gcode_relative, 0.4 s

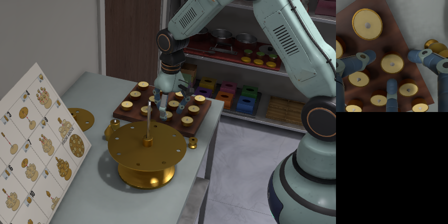R 370 -284 58, 0 1 -100, 97 23 0, 55, tips 0 -36 147, 31 18 147, -30 18 147. Base. Camera 394 942 901, -2 -82 -57, -100 -2 6

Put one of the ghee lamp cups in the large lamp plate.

G91 G1 X1.4 Y-1.8 Z-10.6 A0.0 B0.0 C0.0 S43.3
M100 (thumb) 0.0 5.0 0.0
M100 (index) -5.0 -2.9 -0.1
M100 (middle) 4.9 -2.9 -0.1
